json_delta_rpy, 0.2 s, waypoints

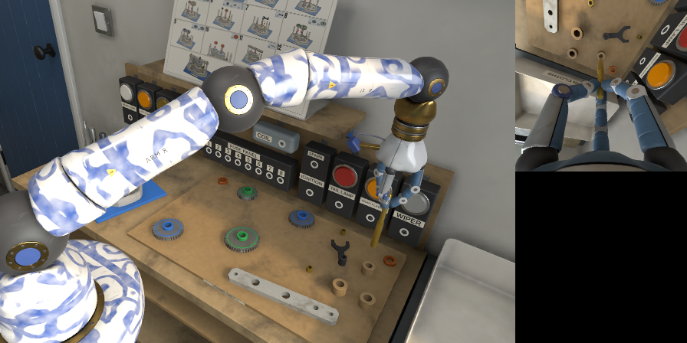R 571 -364 218, 1 0 -100, 99 -12 1, 4, tips 0 -11 145, 8 4 146, -9 5 146. Base. Camera -122 -467 685, 72 43 -55, 54 -84 7

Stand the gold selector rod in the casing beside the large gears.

{"arm": {"position": {"x": -24.7, "y": 18.6, "z": 40.7}, "rotation": {"roll": 0.2, "pitch": 0.2, "yaw": 0.0}, "grip": 0.04, "thumb": {"thumb_x": 0.0, "thumb_y": 15.0, "thumb_z": -9.0}, "index": {"index_x": -20.2, "index_y": -10.8, "index_z": -14.3}, "middle": {"middle_x": 20.4, "middle_y": -12.0, "middle_z": -14.4}}, "base": {"forward": 0.0, "left": -0.2, "turn_left": 0.0}}
